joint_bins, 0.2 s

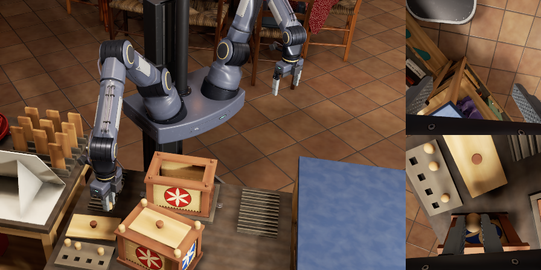R joints 47 29 -2 77 -14 59 -69, 373 -597 179, 1 0 -100, -45 89 0, 20. L joints -6 1 -1 120 -22 63 16, 332 239 282, 0 0 -100, 0 100 0, 110. Torso joints 477. Base. Camera 1396 -1119 1350, -59 52 -62, 63 77 4

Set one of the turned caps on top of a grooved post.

108 108 127 162 120 120 153 1 128 128 128 128 128 128 128 255 128 128 128 128
